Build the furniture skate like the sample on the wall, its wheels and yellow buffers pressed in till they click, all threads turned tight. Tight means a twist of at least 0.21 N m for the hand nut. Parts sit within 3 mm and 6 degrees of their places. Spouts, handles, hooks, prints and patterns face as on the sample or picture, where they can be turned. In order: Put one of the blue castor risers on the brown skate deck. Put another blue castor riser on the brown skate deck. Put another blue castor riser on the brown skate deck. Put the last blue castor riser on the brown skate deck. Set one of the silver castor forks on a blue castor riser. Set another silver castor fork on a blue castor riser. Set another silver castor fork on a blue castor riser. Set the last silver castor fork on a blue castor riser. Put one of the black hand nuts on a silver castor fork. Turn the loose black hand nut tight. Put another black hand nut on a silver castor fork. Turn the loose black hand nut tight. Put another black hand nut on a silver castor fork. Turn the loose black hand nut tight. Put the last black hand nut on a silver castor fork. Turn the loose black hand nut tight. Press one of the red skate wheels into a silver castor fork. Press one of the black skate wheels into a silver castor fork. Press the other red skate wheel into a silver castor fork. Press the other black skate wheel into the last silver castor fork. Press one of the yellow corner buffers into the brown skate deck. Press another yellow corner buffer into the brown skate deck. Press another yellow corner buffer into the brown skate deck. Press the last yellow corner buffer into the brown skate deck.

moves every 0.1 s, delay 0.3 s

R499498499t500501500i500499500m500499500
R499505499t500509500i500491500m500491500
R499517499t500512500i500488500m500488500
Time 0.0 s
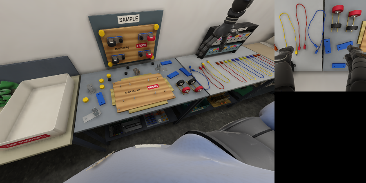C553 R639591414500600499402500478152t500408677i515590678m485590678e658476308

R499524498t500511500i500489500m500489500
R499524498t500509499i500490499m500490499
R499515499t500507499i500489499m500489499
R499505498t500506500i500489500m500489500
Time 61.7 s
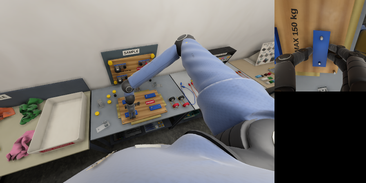C553 R487706341499600498528499404044t500467677i515534678m485533678e571566385

R467480507506480502500t500497500
R459485509508475502500
R455489511510473502500e461486502
R456493512510473502500e462489499
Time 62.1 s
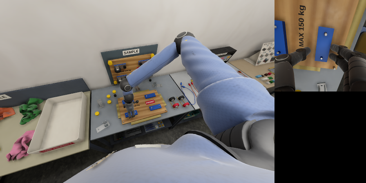C553 R482701342497600501537502407058t500459677i515540678m485539678e568562385

R457495512511474501500e464491500
R457495511511474501500e465492498
R456495511511473500500
R456497511512474498500
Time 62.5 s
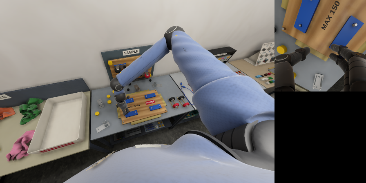C553 R465696348492599512570514430059t500458676i515540678m485540678e551556386

R456496511513474498500
R456496511513474498500
R457496511513475497500e460489491
R457496510513475496500e458488489
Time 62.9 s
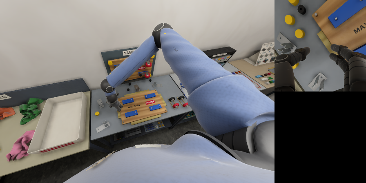C553 R445695354485596523591522466059t500458676i515540678m485540678e533552384

R458497510514475495500
R459498511514476494500
R463501510514478494500e475511491
R468503508513480495500e491526496
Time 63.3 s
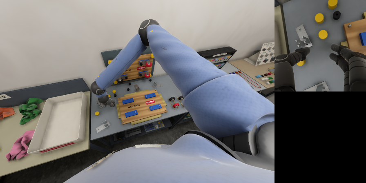C553 R427693359479592534598520508059t500458677i515540678m485540678e515547380

R479505505510485496500e500530499
R489506503507490497500e499519499
R495503501504495499500e499508499
hold
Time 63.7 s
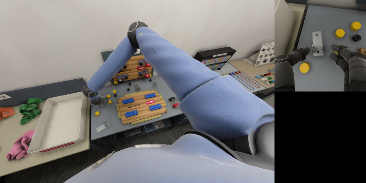C553 R411694365474586544590506543059t500458676i515540678m485540678e504550376

hold
hold
hold
hold
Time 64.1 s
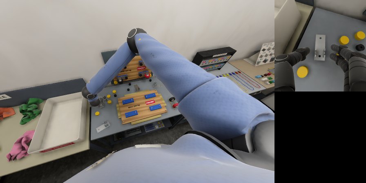C553 R407697365472584547586500552059t500458677i515540678m485540678e503555375

hold
R501500498
hold
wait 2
R499504499501499499500t500505500i500495500m500495500e503511501
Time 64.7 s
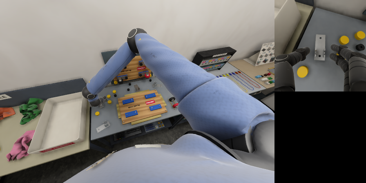C553 R407697365472584547586500552059t500458677i515540678m485540678e503555375

R499511499e506520502
R500516499t500505500m500495500e510528502
R500517500t500501500i500499500m500499500e508525501
R500517499t500505499i500497500m500496499
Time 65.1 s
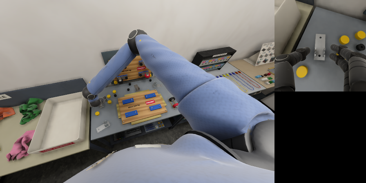C553 R407698365472584547585499552055t500460677i515538678m485538678e503556376

R500513498t500503500m500497500
R500507499t500505499i500497499m500496499
Rt500500501i500499500m500499500
hold
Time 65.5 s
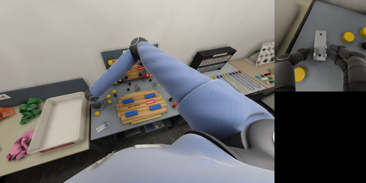C553 R407705365472584547585499552047t500465676i515535678m485534678e505566375

hold
Rt500508500i500493500m500492500
Rt500513499i500489500m500488500
Rt500513499i500489500m500488500
Rt500501500i500495500m500499500
Rt500509496i500496498m500494497
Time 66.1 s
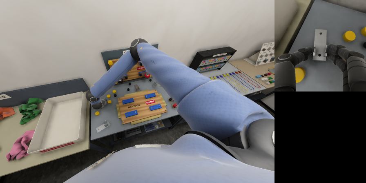C553 R408707365472584547585499552042t500467677i515532678m485531678e505567375

Rt500518493i500489496m500487495
Rt500526489i500484494m500482493
Rt500524490
Ri500482494m500480493
hold
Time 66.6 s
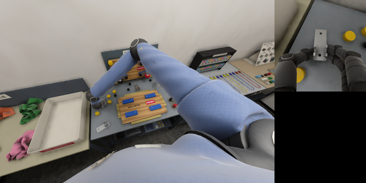C553 R408707365472584547585499552030t500473676i515526678m485526678e505567375

R501495498
R502489497499502500500
R508483496498505500500
R516478493496509500500
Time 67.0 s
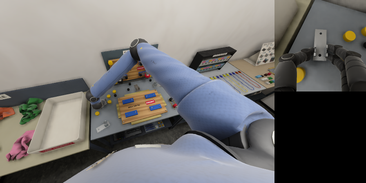C553 R408707365472584547585499552029t500474676i515526678m485526678e505567375

R525475489494514500500
R533475486492519500500
R538477484492522499500
R540480483492524499500e502482501
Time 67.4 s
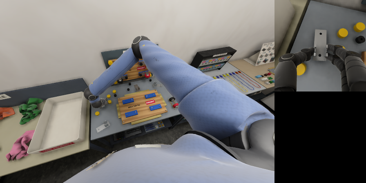C553 R413699363476586545590502544029t500474676i515526678m485526678e508565377

R540481482493525498500e488458499
R540481483494525497500e483452496
R540482482495525497500e485454494
R541483482495526497500e486455492
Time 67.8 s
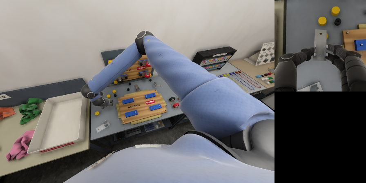C553 R430690356490591540599506512029t500475676i515526678m485526678e513560379

R542482483496526496500e491461493
R541483483497526496500e493466493
R539485484499526495500e492470493
R537489485500526494500e494484495
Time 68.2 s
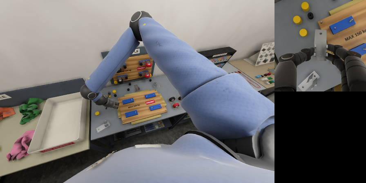C553 R448683350507594534597502474029t500475676i515526678m485526678e507539377

R534494485501525494500e494492496
R530499487502525494500e488490493
R526506488503525494500e486500494
R521513489504525493500e488517498
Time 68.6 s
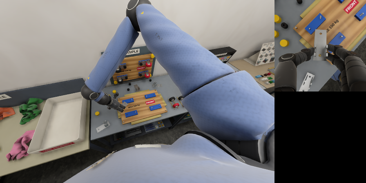C553 R466678343524593527580497440029t500475676i515526678m485526678e504527374

R517520492505524493500e488529499
R511525495506523493500
R507526496506519494500
R502522497505514495500
